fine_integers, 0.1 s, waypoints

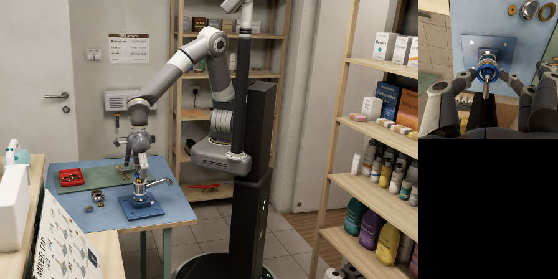R 267 399 162, -1 0 -100, 75 -66 0, 46, tips 0 -37 176, 30 106 171, 0 32 178, -30 105 171. Base. Camera -562 1661 834, 37 -87 -33, -91 -40 5
26671,39888,16170,28659,12857,-120,4636,0,-3724,17588,3034,10557,17094,0,3241,17806,-3035,10505,17078,0,0,0

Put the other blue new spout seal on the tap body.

26658,39830,13828,28712,12753,-21,3273,0,-3287,17511,3034,10592,17035,0,2625,17632,-3034,10471,17097,-21,11,-7
